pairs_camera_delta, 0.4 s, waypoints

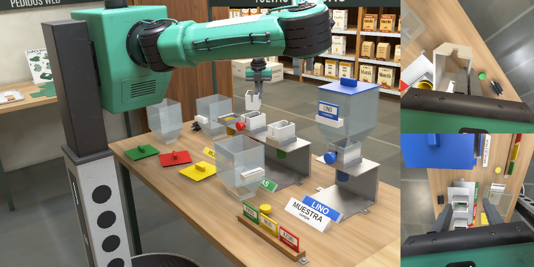R 323 -202 1204, 8 93 36, -71 31 -63, 60. L 266 -171 1735, 8 93 37, 96 2 -27, 3. Base. Camera 710, -8 -93 -36

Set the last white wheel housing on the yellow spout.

R: position x=+0 y=-1 z=+0 rotation rx=+0.0 ry=+0.0 rz=+0.0 | L: position x=-78 y=+3 z=-71 rotation rx=+2.0 ry=+23.8 rz=+9.4 grip=-3 | base forward=+0 left=+0 turn_left=+0.0
